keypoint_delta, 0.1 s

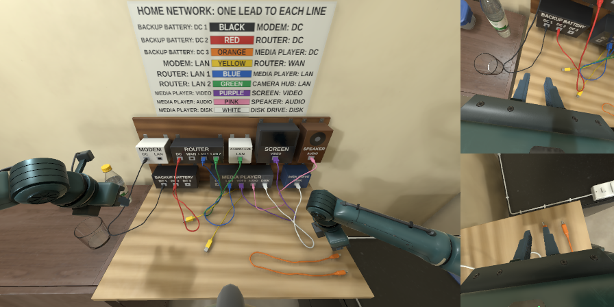R 339 523 269, 50 87 0, 0 0 -100, 24. L -318 371 299, 0 87 49, 100 0 1, 30. Base. Head 0 34. Camera 590, 0 56 83, 100 0 0

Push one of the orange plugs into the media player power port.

R501517494504500487496500488 L500500500 B500500500
